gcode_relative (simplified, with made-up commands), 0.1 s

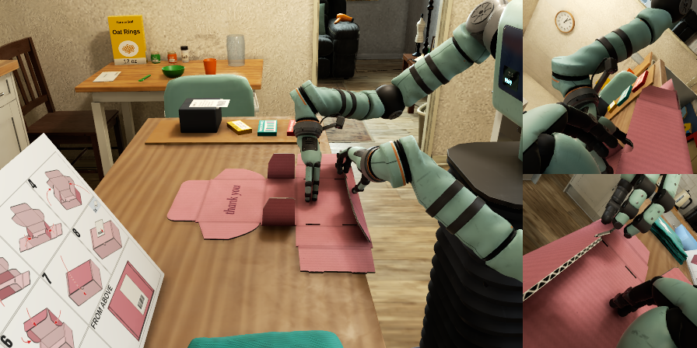R 484 -45 873, 1 3 -100, 6 100 3, 81, tips 13 -10 103, 18 89 104, 3 90 105. L 411 35 929, 19 -43 -88, -35 81 -47, 39, tips 12 -16 104, 18 -68 105, 3 -68 105. Base. Camera 565 925 1363, 3 -90 -42, -100 -2 -2

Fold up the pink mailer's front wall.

T1 G91 G1 X-0.3 Y0.0 Z0.3
T2 G91 G1 X-17.9 Y9.0 Z-2.2
